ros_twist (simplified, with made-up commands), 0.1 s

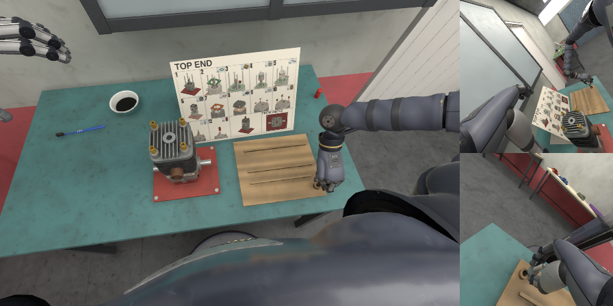R 260 -375 66, 0 0 -100, -99 13 0, 14, tips 15 32 124, 24 60 126, 6 62 125, -10 42 56, -22 41 51. L 420 201 481, 11 -41 -90, -23 87 -43, 96, tips 15 23 117, 21 -116 117, 4 -117 119, -12 -118 115, -28 -114 94. Base. Head -16 63. Camera 111 -17 731, 43 -12 -89, -27 -96 0

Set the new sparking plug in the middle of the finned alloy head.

right_twist: {linear: {x: 0.026, y: 0.053, z: 0.091}, angular: {x: -0.13, y: -0.15, z: -0.17}}
right_gripper: {position: 0.000}
right_thumb: {thumb_x: 0.000, thumb_y: 0.000, thumb_z: 0.000}
right_index: {index_x: 0.000, index_y: 0.000, index_z: 0.000}
right_middle: {middle_x: 0.000, middle_y: 0.000, middle_z: 0.000}
right_ring: {ring_x: 0.000, ring_y: 0.000, ring_z: 0.000}
right_little: {little_x: 0.000, little_y: 0.000, little_z: 0.000}
left_twist: {linear: {x: 0.000, y: 0.000, z: 0.000}, angular: {x: 0.00, y: 0.00, z: 0.00}}
left_gripper: {position: 0.096}
left_thumb: {thumb_x: 0.000, thumb_y: 0.000, thumb_z: 0.000}
left_index: {index_x: 0.000, index_y: 0.000, index_z: 0.000}
left_middle: {middle_x: 0.000, middle_y: 0.000, middle_z: 0.000}
left_ring: {ring_x: 0.000, ring_y: 0.000, ring_z: 0.000}
left_little: {little_x: 0.000, little_y: 0.000, little_z: 0.000}
cmd_vel: {linear: {x: 0.000, y: 0.000}, angular: {z: 0.00}}
head: {pan: 0.00, tilt: 0.00}
